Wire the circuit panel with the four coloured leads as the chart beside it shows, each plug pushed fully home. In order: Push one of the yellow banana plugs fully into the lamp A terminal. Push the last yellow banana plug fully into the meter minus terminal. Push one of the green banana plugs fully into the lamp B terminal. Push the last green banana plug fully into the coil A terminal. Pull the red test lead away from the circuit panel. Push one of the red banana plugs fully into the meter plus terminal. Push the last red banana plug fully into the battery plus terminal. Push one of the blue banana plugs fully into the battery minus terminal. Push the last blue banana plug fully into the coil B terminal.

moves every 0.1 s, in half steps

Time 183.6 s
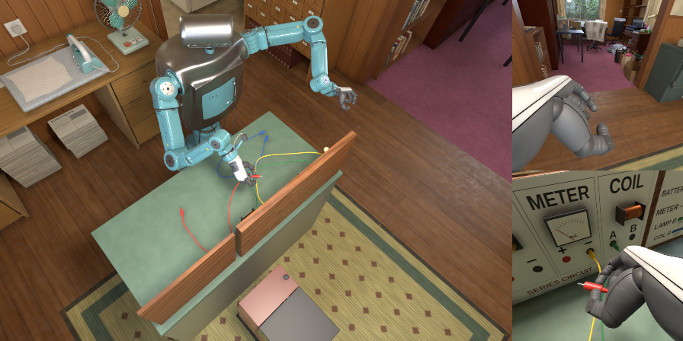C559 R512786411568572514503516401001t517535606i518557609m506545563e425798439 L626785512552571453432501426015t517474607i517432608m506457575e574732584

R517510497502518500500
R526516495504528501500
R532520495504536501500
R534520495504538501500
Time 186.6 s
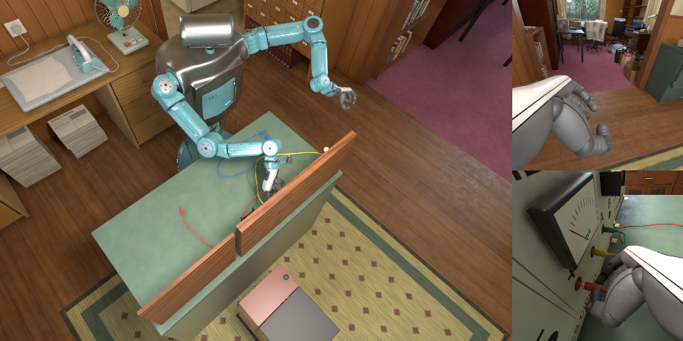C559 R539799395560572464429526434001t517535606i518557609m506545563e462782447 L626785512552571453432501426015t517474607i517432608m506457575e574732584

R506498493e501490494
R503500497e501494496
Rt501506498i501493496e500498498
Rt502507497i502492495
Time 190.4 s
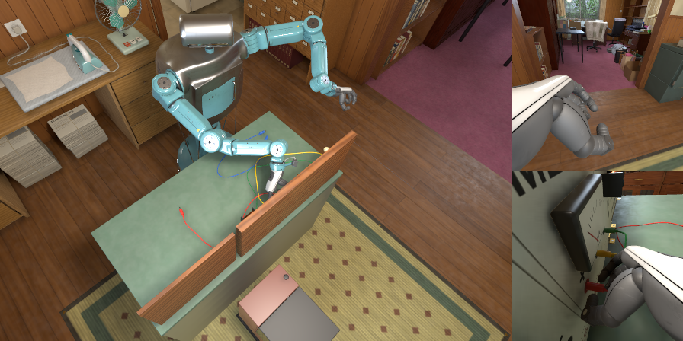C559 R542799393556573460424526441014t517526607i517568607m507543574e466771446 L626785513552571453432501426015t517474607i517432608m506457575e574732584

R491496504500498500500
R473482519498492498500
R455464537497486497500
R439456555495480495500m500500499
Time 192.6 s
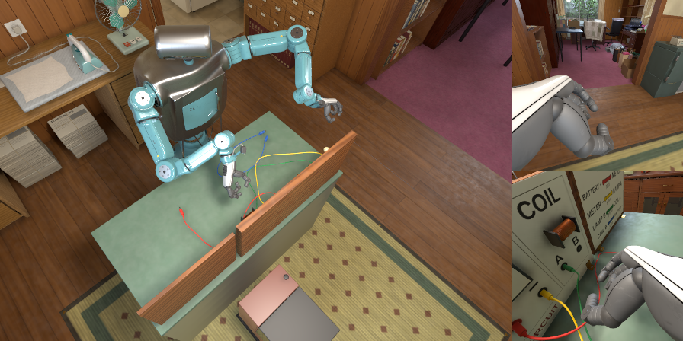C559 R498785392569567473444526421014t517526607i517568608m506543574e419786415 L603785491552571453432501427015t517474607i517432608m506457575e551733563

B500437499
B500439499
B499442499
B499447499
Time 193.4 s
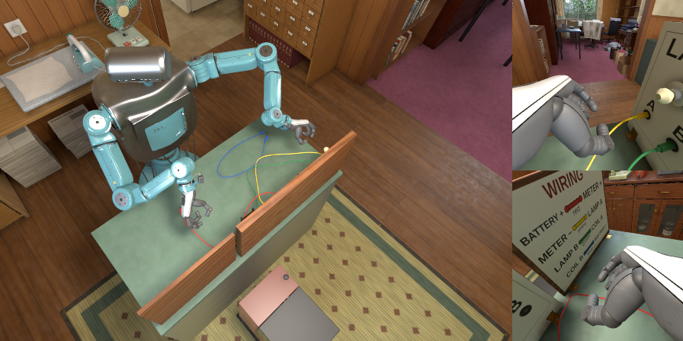C559 R464785361569567473444526422014t517526607i517568608m506543574e386786385 L570785459552571453432501427015t517474607i517432608m506457575e519733532

hold
hold
hold
hold
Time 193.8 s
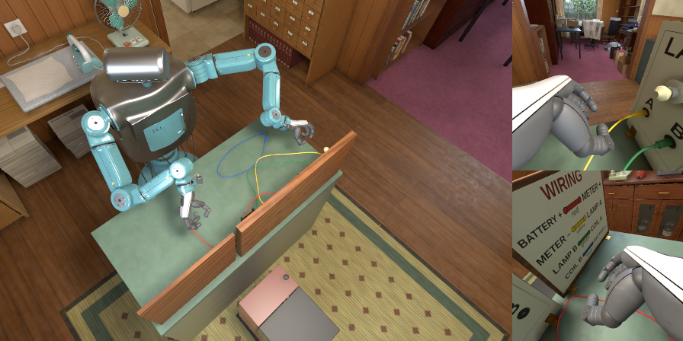C559 R463785361569567473444526421014t517526607i517568608m506543574e385786384 L570785459552571452432501427015t517474607i517432608m506457575e518733532

hold
hold
R500502502500496500500
R498504502500490500500
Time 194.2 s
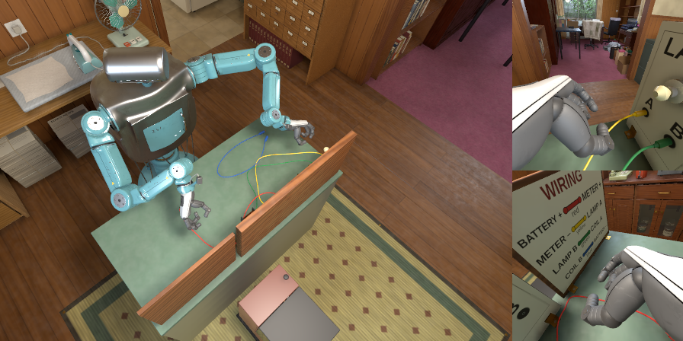C559 R463785361570567473445526421014t517526607i517568608m506543574e385787384 L570785459552571452432501427015t517474607i517432608m506457575e518732532

R493506503498480502500
R489510504498470502500
R487512505498464502500
R487512505496462501500
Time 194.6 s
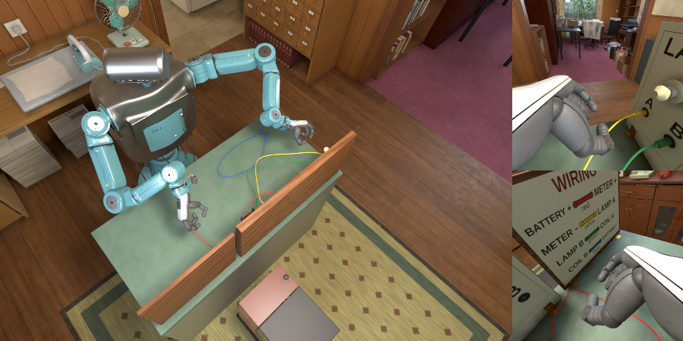C559 R461787362573567486461524411014t517526607i517568608m506543574e377789382 L570785459552571452431501427015t517474607i517432608m506457575e518733532

R487512505496462501500
R489514506496460499500e438500485
R489514506496460499500
R487512505496460499500
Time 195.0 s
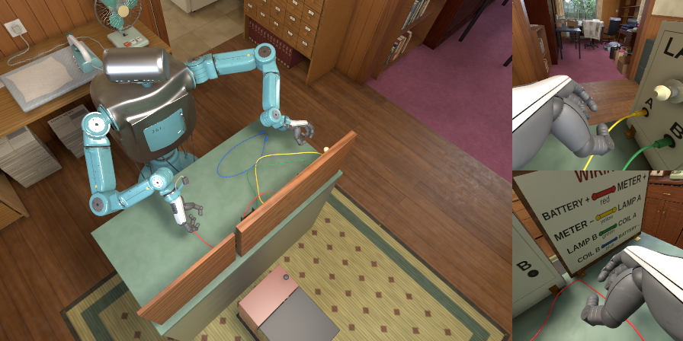C559 R459790364574567506488521403014t517526607i517568608m506543574e364789379 L570785459552571452431501427015t517474607i517432608m506457575e518733532

R487512505498462502500
R489514506498462502500
R489514506496460499500
R489514506497460497500
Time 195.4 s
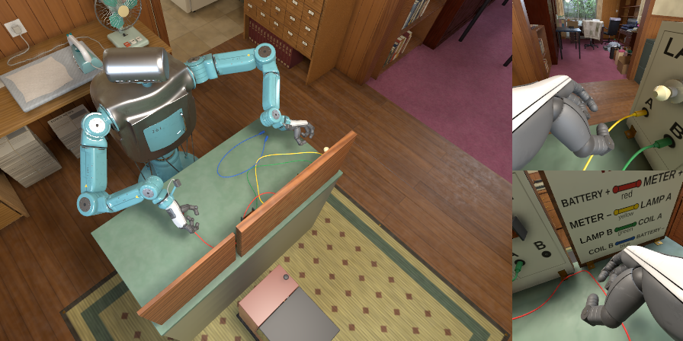C559 R456793366569568525517518403014t517526607i517568608m506543574e353788378 L570785459552571452431501427015t517474607i517432608m506457575e518733532

R487514505496462499500
R489514504496462499500
R489514506496460499500
R489514506497460497500e471480492
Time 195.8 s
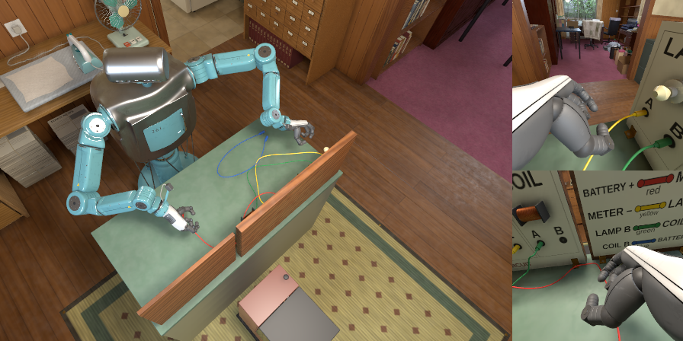C559 R453796368560569542544516411014t517526607i517568608m506543574e345785377 L570785459552571452432501427015t517474607i517432608m506457575e518733532

R489514506497462497500
R489514506498462498500
R489514506498460498500
R491516506497460497500
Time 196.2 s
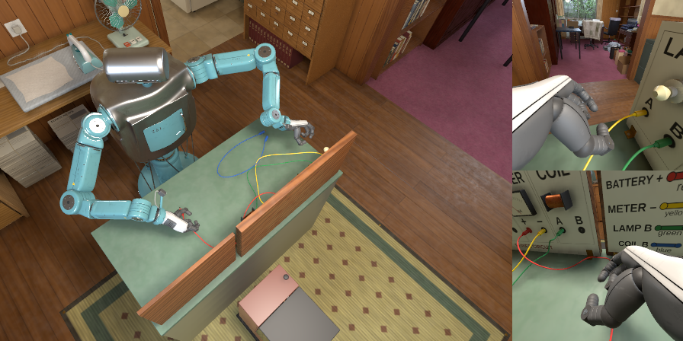C559 R450799370547568556567513427014t517526607i517568608m506543574e342782375 L570785459552571452432501427015t517474607i517432608m506457575e518733532

R491516506497460497500
R490516508497460497500
R490514508497460497500
R490516508498460498500
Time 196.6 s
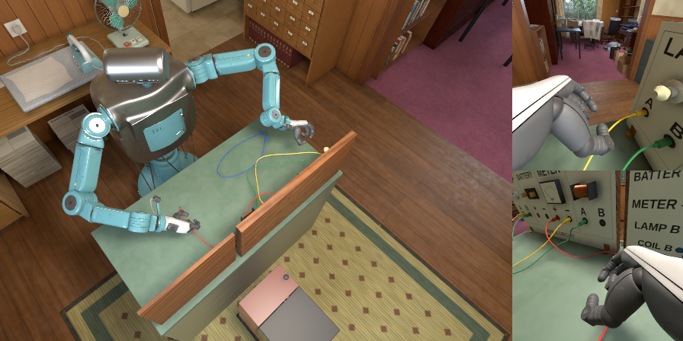C559 R448802372531569566586510450014t517526607i517568608m506543574e345783375 L570785459552571452432501427015t517474607i517432608m506457575e518733532

R491516506498460498500
R491516506497460497500
R490516508497462495500
R490516508499462496500
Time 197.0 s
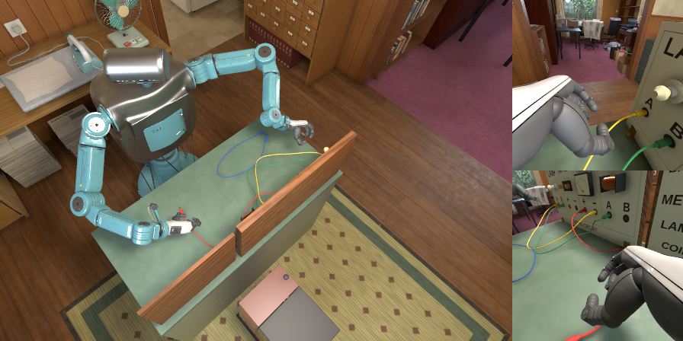C559 R445806374513569571597507476014t517526607i517568608m506543574e352784375 L570785459552571452432501427015t517474607i517432608m506457575e518733532

R491516506498460498500
R492518509498460498500
R492518509500460498500
R492518509501460496500
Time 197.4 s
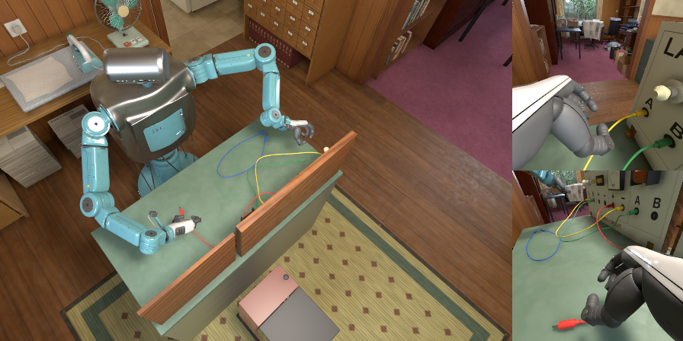C559 R442809375493569572600505505014t517526607i517568608m506543574e361783375 L570785459552571452432501427015t517474607i517432608m506457575e518733532

R492518509499460496500
R492520509498462498500
R492520507500462498500
R492522507500460498500
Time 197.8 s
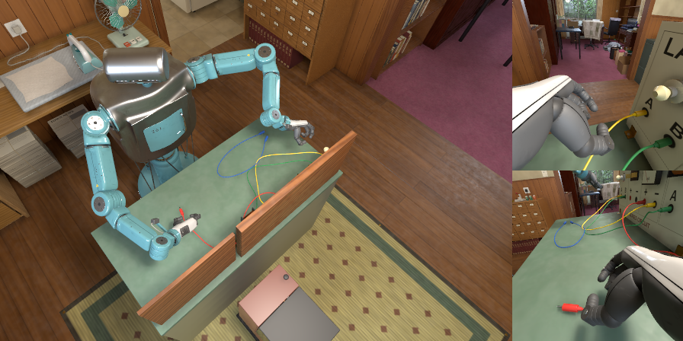C559 R440813377475569568594502533014t517526607i517568608m506543574e373781375 L570785459552571452432501427015t517474607i517432608m506457575e518733532

R494522509501462496500
R494520509501466496500
R497516505500476498500
R498508502500486500500
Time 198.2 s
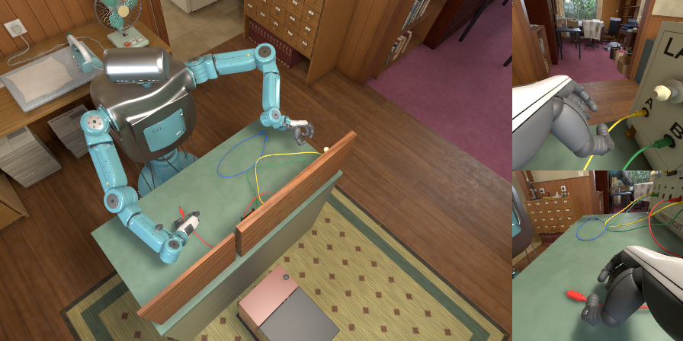C559 R438818378461569560584499555014t517526607i517568608m506543574e385777378 L570785459552571452432501427015t517474607i517432608m506457575e518733532

R500504502
hold
hold
hold
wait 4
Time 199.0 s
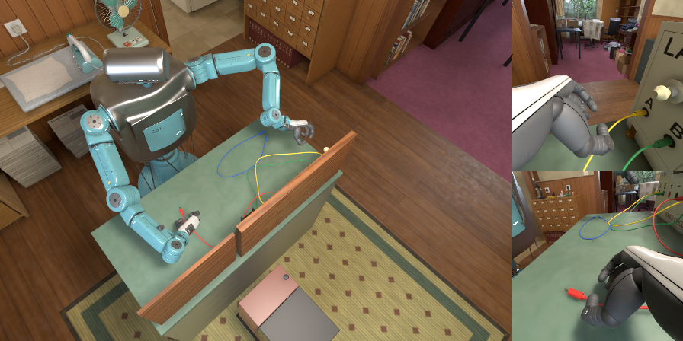C559 R438818378460569559582499557014t517526607i517568608m506543574e386777378 L570785459552571452432501427015t517474607i517432608m506457575e518733532

R496504507500498500500
R490510518
R482518529500498500500
R476524536500498500500
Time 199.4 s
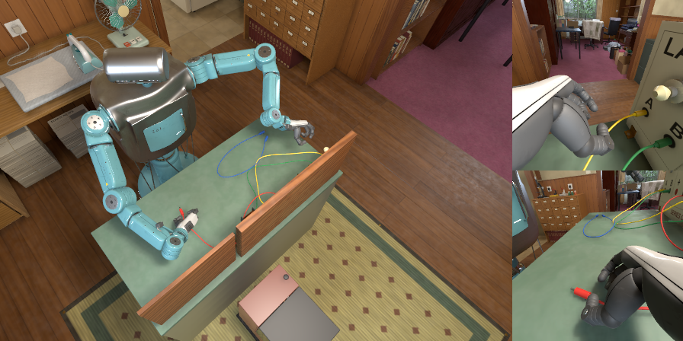C559 R435821382458570559581500558014t517526607i517568608m506543574e381781378 L570785459552571452431501427015t517474607i517432608m506457575e518733532

R482528529
R490528516
R497520505
R500512502
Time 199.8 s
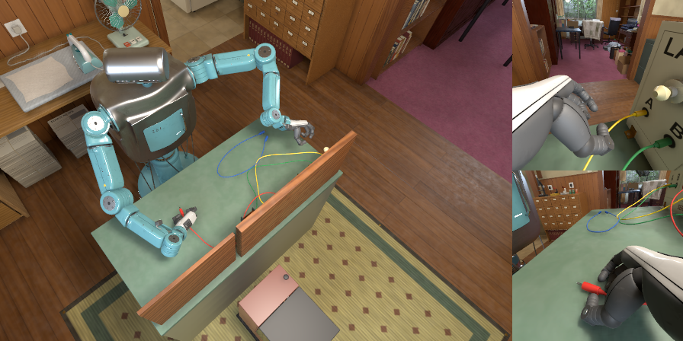C559 R433825386459570559581499558014t518526607i517568607m506543574e377786379 L570785459552571452432501427015t517474607i517432608m506457575e518733532

hold
hold
Rt499502500i500498501
Rt499505500i500496501
Ri500495500
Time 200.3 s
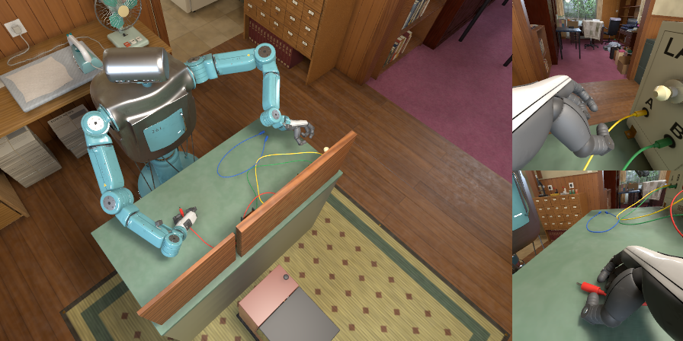C559 R433825386459570559581499558011t518529607i518566608m506543574e377785380 L570785459552571452432501427015t517474607i517432608m506457575e518733532

Ri500495500
Ri500495500
Ri501495500
R498506500t500502500i501495500
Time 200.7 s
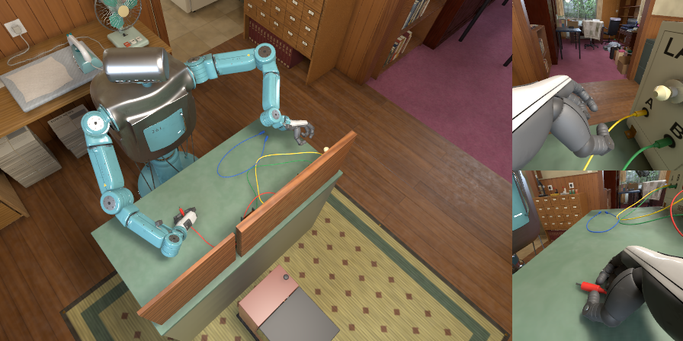C559 R433825386459570559581499558005t518531606i518560608m506543574e377786380 L570785459552571452432501427015t517474607i517432608m506457575e518733532

Rt499503500i500495500
Rt499504500i500495500
Ri500495500
Rt499501499i500498499
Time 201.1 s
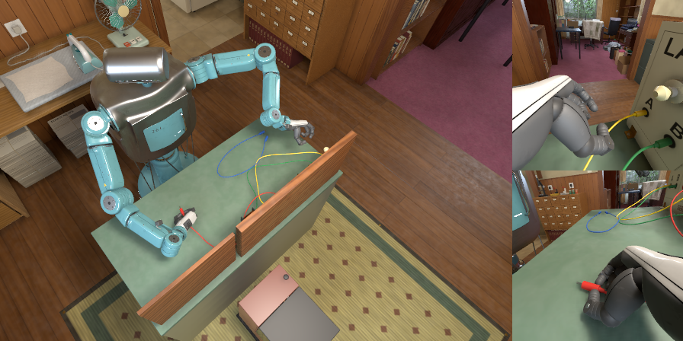C559 R433825386459570559581499558002t518533607i518557608m506543574e377785380 L570785459552571452432501427015t517474607i517432608m506457575e518733532

Rt500506497i501494497m500500497
Rt500510495i502490495
Rt500511495i502490495m500500497
R498504500m500500497
